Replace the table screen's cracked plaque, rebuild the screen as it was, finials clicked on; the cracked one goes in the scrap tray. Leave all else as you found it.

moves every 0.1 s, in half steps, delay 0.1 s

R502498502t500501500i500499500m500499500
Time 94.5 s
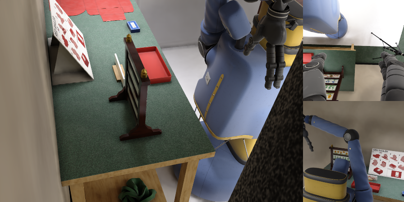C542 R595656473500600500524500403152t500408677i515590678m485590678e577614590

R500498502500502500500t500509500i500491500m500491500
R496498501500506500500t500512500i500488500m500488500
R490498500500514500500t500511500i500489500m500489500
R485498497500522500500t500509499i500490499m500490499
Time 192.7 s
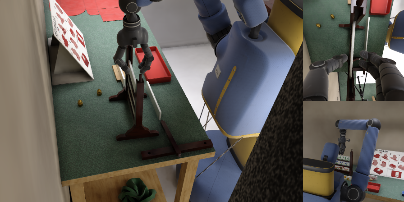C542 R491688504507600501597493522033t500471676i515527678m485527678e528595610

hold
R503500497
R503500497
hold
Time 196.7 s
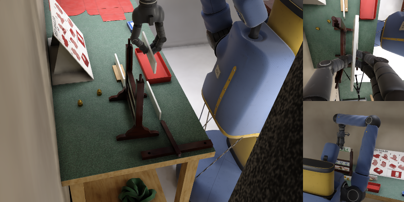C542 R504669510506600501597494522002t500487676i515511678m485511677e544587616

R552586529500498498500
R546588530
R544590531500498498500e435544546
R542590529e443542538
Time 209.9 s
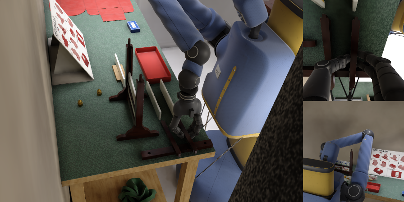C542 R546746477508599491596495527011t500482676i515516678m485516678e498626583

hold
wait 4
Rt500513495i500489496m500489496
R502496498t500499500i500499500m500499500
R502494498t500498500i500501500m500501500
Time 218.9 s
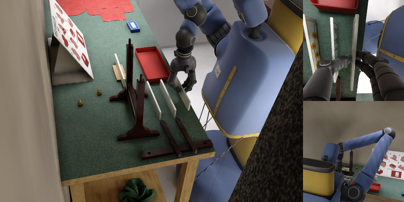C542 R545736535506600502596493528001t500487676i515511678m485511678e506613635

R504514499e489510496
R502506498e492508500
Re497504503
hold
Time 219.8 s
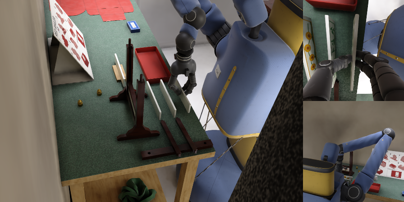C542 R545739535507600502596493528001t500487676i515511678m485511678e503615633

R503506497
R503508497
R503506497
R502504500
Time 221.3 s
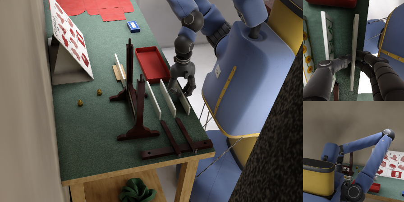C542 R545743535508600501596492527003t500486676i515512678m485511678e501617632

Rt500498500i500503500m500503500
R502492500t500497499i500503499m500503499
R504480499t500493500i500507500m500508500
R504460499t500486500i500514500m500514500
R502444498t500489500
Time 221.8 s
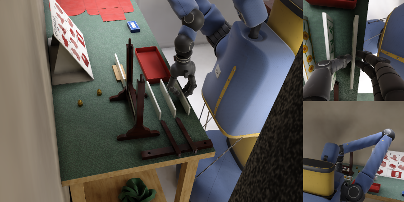C542 R545742535508600501596492527008t500483676i515514678m485514678e501617633

R492436494t500493500i500508500m500508500e529478526
R482432484e531474520
R467432471502502500500i500501500e528476508
R450432460
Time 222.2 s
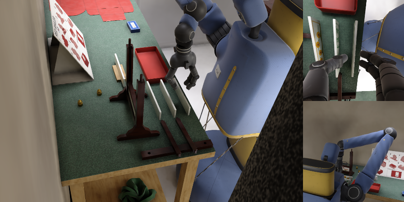C542 R543727533508600501596492527033t500471676i515527678m485527678e508612638

R438440455500502502500
R433448452501502504500
R429458449501502504500e519478465
R424464448499504504500e518480461
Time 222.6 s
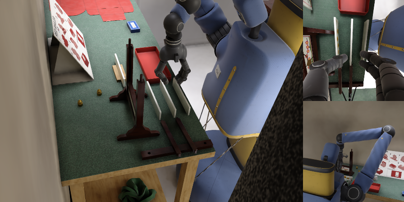C542 R532716525508600501596492525033t500471676i515527678m485527678e512607634

R420472448e511488457
R417480449499502504500e505494452
R417492451499502506500e501498449
R420500455e496502448
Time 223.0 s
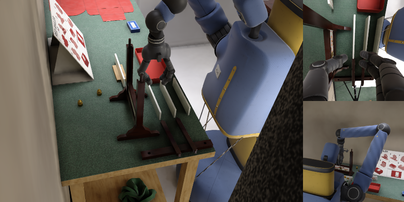C542 R511708513507600501597493523034t500471676i515527678m485528678e515604625

R427512461499502504500e490510455
R440522471
R459530481
R477530489
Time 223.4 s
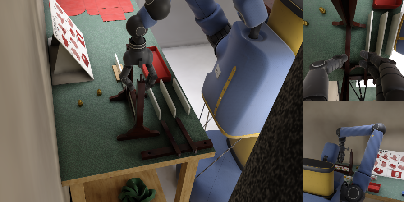C542 R495710505505600501597494522034t500471676i515527678m485528678e513606615

R493526495
R500516498500502502500
R502506498
hold
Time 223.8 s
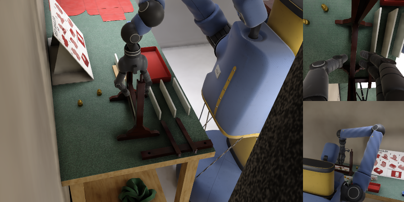C542 R491716504505600501598495522034t500471676i515527678m485528678e510609613

hold
hold
R504508499t500504500i500495500m500495500
R506516499
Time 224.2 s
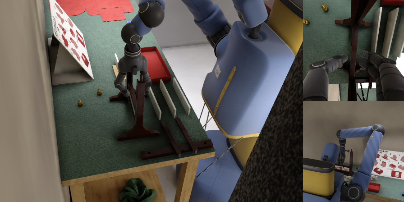C542 R492716504504600501598496521033t500471676i515527678m485527678e510609613

R506526499t500504500i500495500m500495500
R504532499t500504500i500495500m500495500
R502526500t500504500i500495500m500495500
R502514500t500504500i500495500m500495500
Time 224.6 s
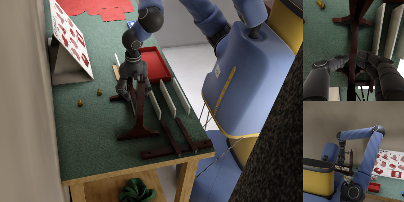C542 R492723504504600501598495522022t500477676i515521678m485521678e507611612

Rt500504500i500495500m500495500
R502500500t500504500i500495500m500495500
Rt500499500i500499500m500498500
Rt500509496i500493497m500493497
Rt500519492i500486494m500486494
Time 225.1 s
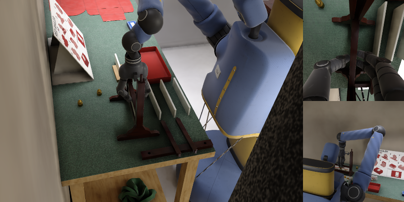C542 R492724504504600501598496522015t500480677i515517679m485517679e505612612

Rt500527487i500481491m500480491
R503498497t500525488i500481492
Rt500525488m500480491
R502496500
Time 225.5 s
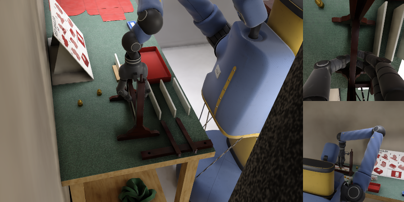C542 R492724504504600501598496521012t500482676i515516678m485516678e505613612

R502486500
R502474500i500480491e513488501
R503452497e523478503
R503430497e533470503
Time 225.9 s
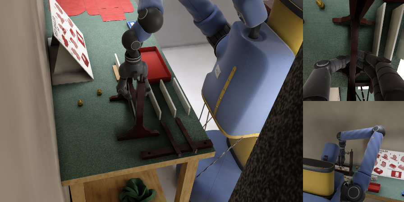C542 R492722504504600501598496521012t500482676i515516678m485516678e507611612

R503410497e544462502
R504396499e555458498
R504390499e560456494
R503390497e565456487
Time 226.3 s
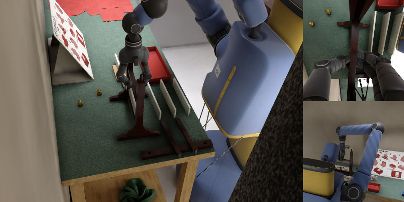C542 R492703504504600501598496522012t500482676i515516677m485516678e517603613

R503392497e569456480
R503400497e572460473
R503412497e567466470
R503426497e573466469
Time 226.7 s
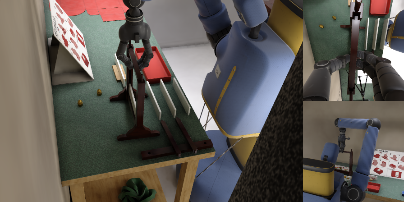C542 R492680504504600500598496522012t500482676i515516677m485516678e532593610

R502442498e571468471
R503458497e552478478
R515474493500500500500e528490487
R532486487
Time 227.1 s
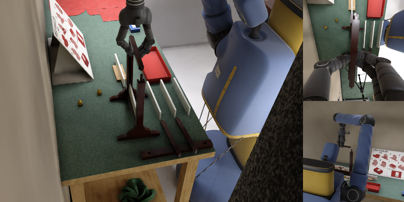C542 R493666503504600501598496522011t500482676i515516677m485516678e546586605

R556498477500498500500
R577508468498498500500
R590518463
R594526464498500498500
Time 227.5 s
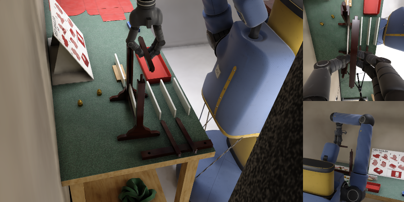C542 R504666499504600500597496523011t500482676i515516677m485516678e547586606

R596534462498498498500
R596540464496498499500
R594544464495498497500
R591550467495498497500
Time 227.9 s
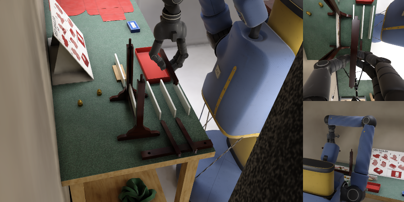C542 R524674490504600499597497524011t500482676i515516677m485516678e539590606

R587558468
R584564471495498497500
R578570474495498497500
R573576479495498497500
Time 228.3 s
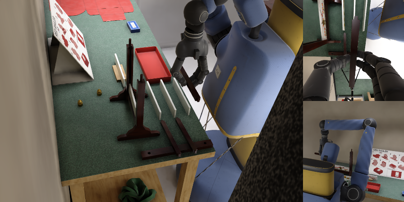C542 R543686483505600496597497525011t500482676i515516677m485516678e529596601

R567582480495498497500
R560588484
R549594489496498499500
R540598495496498499500
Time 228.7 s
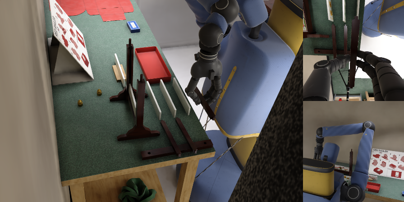C542 R558705479505600494596496526011t500482676i515516677m485516678e519605592

R527600502495498497500e452550470
R515598505e455548475
R506584509498500498500e459544481
R498568511498500498500e465536490
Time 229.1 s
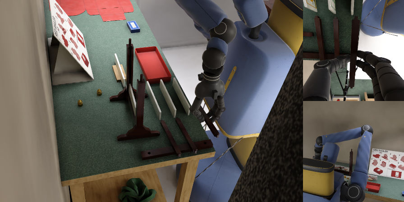C542 R564727479506599491596496527011t500482676i515516677m485516678e509615584

R496552509
R495536507
R497524503
R500516500
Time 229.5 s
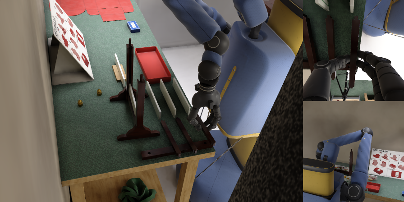C542 R563739481507599490596496528011t500482676i515516677m485516678e503621582

hold
hold
R502498500
hold
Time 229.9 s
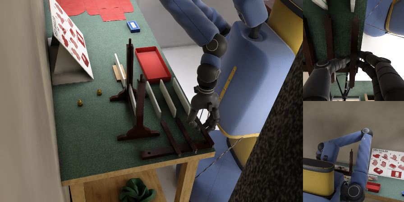C542 R563742481507599490596496527011t500482676i515516677m485516678e503622581

hold
R502502500
R502506500
R502508500
R502508500
R502508500
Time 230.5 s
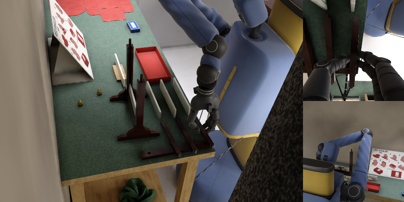C542 R563743482507599490596496527011t500482676i515516677m485516678e502623581

R502508500
R502506500498500500500
R502504498
R502504500
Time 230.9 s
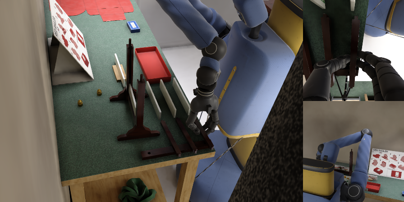C542 R563745482507599490596496528011t500482676i515516677m485516678e501624580

R502504500
R502504500
hold
R502498500
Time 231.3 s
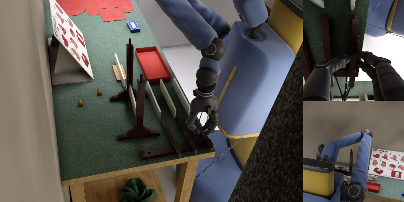C542 R563746482507599489596496528011t500482676i515516677m485516678e501625580

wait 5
R502498498t500514495i500489496m500488496
R502496498t500501500i500499500m500499500
R502494500t500499500i500501500m500501500
R502492500t500498500i500503500m500503500
R502484500t500497499i500503499m500503499
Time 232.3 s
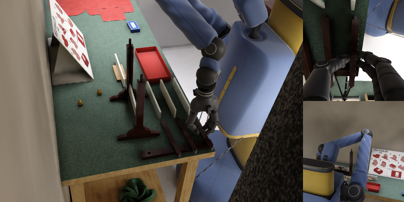C542 R563745482507599489596496528015t500479676i515517678m485517678e501625580

R502474500t500493500i500508500m500509500
R500458500t500492500i500509500m500509500
R494444501502500500500t500495500
R471436507504502499500t500498500
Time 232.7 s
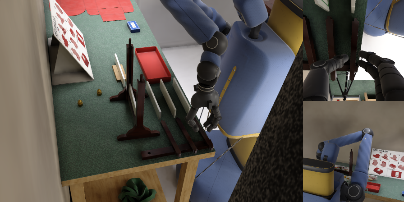C542 R562738482507599489596496528030t500472676i515525678m485526678e502622583

R448432514504502501500e513470555
R429438520504502501500e510470561
R417446523504502501500e505478558
R407456523506502501500e504484554
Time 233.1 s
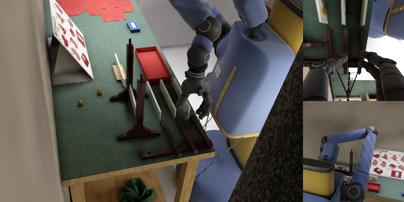C542 R549725486507599492596495526033t500472676i515528678m485528678e504616594

R403464526506502501500e506486546
R403470526507502503500e507486539
R402474529507502503500e508488533
R400482529507502503500e506490527
